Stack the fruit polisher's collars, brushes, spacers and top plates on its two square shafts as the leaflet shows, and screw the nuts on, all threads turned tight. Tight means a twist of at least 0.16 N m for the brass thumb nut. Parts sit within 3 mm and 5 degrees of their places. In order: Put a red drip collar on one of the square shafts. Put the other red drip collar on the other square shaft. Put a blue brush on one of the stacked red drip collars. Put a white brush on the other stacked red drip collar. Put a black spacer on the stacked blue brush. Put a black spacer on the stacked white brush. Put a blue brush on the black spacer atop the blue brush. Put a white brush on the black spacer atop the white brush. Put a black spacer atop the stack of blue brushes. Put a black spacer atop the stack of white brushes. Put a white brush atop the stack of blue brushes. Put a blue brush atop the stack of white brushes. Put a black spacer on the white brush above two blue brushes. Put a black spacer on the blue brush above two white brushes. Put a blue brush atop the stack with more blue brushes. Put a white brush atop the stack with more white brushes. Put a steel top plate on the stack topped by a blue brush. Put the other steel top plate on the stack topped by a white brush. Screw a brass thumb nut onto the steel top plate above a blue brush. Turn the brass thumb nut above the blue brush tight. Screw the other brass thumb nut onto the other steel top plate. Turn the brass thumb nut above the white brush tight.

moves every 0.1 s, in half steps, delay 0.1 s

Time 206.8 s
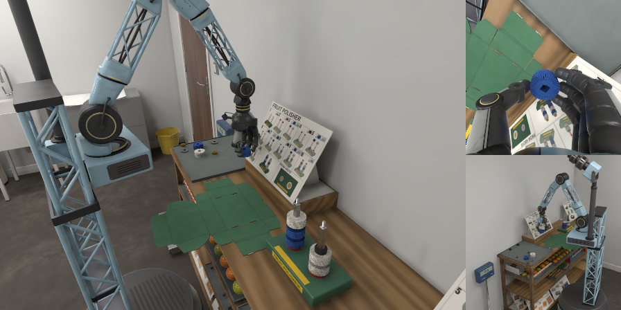C527 R513639540500600501553500585052t500464676i530530677m500539679r470529677e450475515

R536472393
R537472395t500505499i500501500m500491498
R537474395r500501500
R537474395
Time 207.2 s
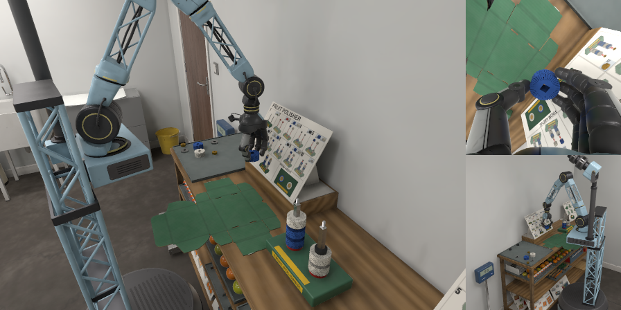C527 R520633520500600501553500585052t500464676i530530677m500539679r470529677e450474506

R537474395m500489498
R534472395
R535472396t500507499i500499500r500499500
R537474395m500488498
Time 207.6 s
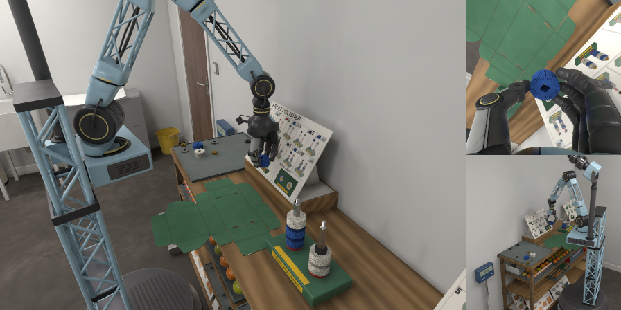C527 R527628498500600501553500585052t500464676i530530677m500539678r470530677e450473495

R537476395
R536476393500502500500m500490498
R536476393e513510468
R537476395t500505499i500501500m500491499r500501500e515512469
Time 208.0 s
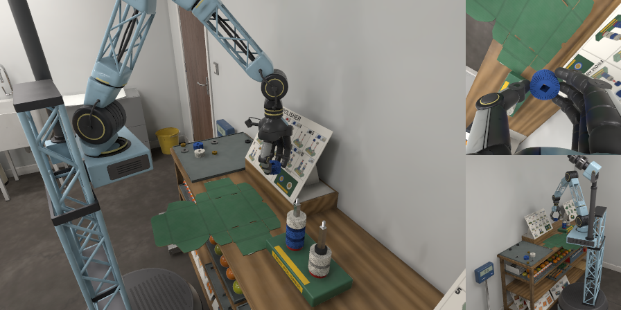C527 R535622475500600501554499584052t500464676i530530677m500539678r470529677e452474486

R537478395e517514463
R536478393497502499500t500504499e516516459
R535478392e521518458
R537480395m500490498
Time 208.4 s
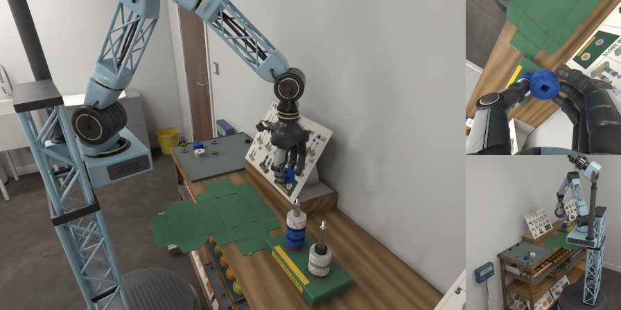C527 R543618453499600500554500584052t500464676i530530677m500539679r470530677e455477478

R539482394t500506499m500490498
R538484392t500507499m500489498r500499500
R536484393i500499500
R536488393
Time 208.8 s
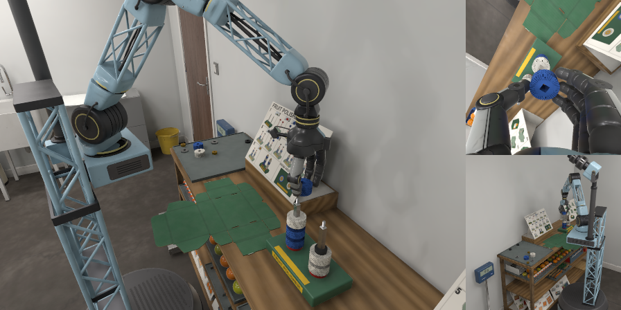C527 R551614430499600500554500584052t500464676i530530677m500539679r470530677e461482468

R535496399m500491498
R533504407t500506498
R525510429i500501500r500501500
R513516458t500505499m500492499
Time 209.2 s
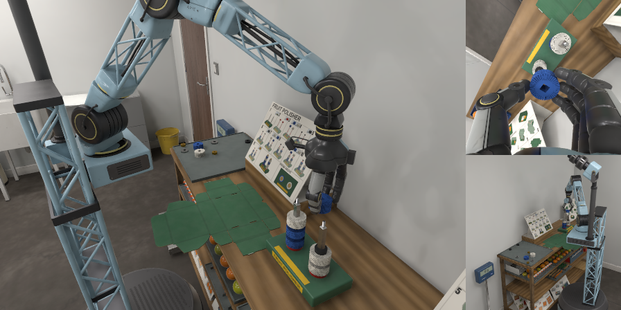C527 R559613409499600500554500584052t500464676i530530677m500539679r470529677e467490457

R505516482m500491498
Rt500506499m500489498
Rt500508499i500499500r500499500
Rt500508498m500489498
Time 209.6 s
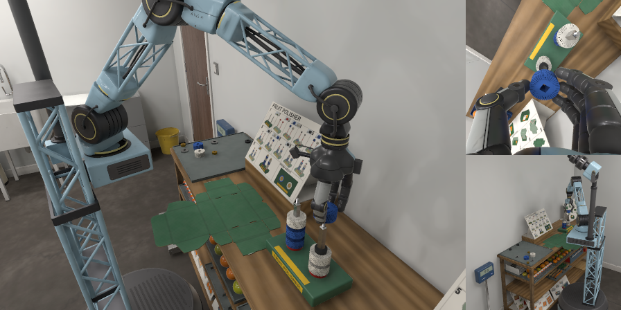C527 R560616405500600500555500584052t500463676i530530677m500539678r470530677e470494454

hold
R500506500m500490498
R499516498499502498500t500506499m500491499
R499526498i500501500r500501500
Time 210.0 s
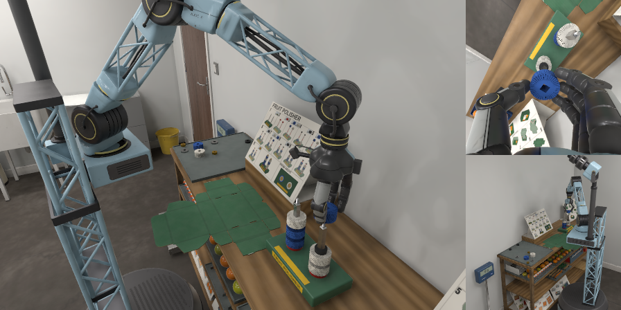C527 R560617405500600500555500584052t500464676i530530677m500539678r470529677e470494454

R499530498t500505499
R500528500
R500524500m500490498
R498522501m500489498
